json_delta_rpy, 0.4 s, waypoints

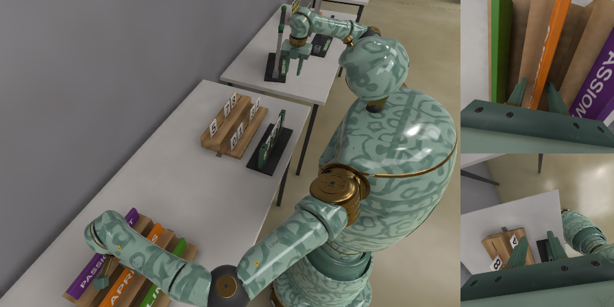R 454 -353 1055, 0 0 -100, -99 -15 0, 40. L 477 583 921, 0 0 -100, 99 16 0, 40. Base. Camera 89 668 1695, 38 -56 -74, -83 -55 -1

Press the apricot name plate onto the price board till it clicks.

{"right": {"position": {"x": 0.1, "y": 0.6, "z": 0.0}, "rotation": {"roll": -0.2, "pitch": -0.1, "yaw": -0.1}}, "left": {"position": {"x": -0.3, "y": -0.6, "z": 0.5}, "grip": 0.04}, "base": {"forward": 0.1, "left": 0.0, "turn_left": 0.0}}
